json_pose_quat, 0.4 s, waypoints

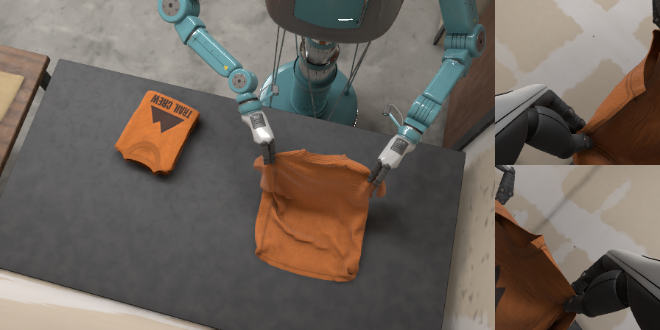R 560 -86 211, 52 27 -81, 72 38 58, 0, tips 16 40 126, 22 53 126, 4 48 125. L 562 203 212, 54 -22 -81, -75 31 -59, 0, tips 16 -36 125, 22 -49 125, 4 -47 124. Base. Camera 1003 -26 1528, -30 -8 -95, -21 98 -2
{"right": {"position": [0.560, -0.086, 0.211], "rotation": [0.159, 0.491, 0.816, 0.261], "gripper": 0.000, "thumb": [0.016, 0.040, 0.126], "index": [0.022, 0.053, 0.126], "middle": [0.004, 0.048, 0.125]}, "left": {"position": [0.562, 0.203, 0.212], "rotation": [0.172, -0.530, 0.790, -0.256], "gripper": 0.000, "thumb": [0.016, -0.036, 0.125], "index": [0.022, -0.049, 0.125], "middle": [0.004, -0.047, 0.124]}, "base": [0.000, 0.000, 0.000]}

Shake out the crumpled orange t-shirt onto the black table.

{"right": {"position": [0.520, -0.087, 0.178], "rotation": [0.138, 0.464, 0.840, 0.243], "thumb": [0.020, 0.082, 0.102], "index": [0.018, 0.024, 0.111], "middle": [0.005, 0.035, 0.117]}, "left": {"position": [0.521, 0.203, 0.179], "rotation": [0.159, -0.548, 0.788, -0.232], "thumb": [0.021, -0.076, 0.104], "index": [0.017, -0.023, 0.111], "middle": [0.005, -0.035, 0.117]}}
